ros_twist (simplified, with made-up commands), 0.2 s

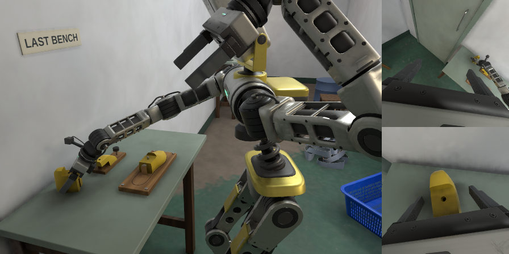R 685 13 35, 65 7 -76, 11 -99 0, 109. L 226 384 502, 74 10 -66, 21 -97 9, 110. Base. Camera 212 865 592, 2 -92 -38, -100 -1 -2

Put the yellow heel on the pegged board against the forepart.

right_twist: {linear: {x: 0.000, y: 0.000, z: 0.000}, angular: {x: 0.00, y: 0.00, z: 0.00}}
right_gripper: {position: 0.076}
left_twist: {linear: {x: 0.000, y: 0.000, z: 0.000}, angular: {x: 0.00, y: 0.00, z: 0.00}}
left_gripper: {position: 0.110}
cmd_vel: {linear: {x: 0.000, y: 0.000}, angular: {z: 0.00}}
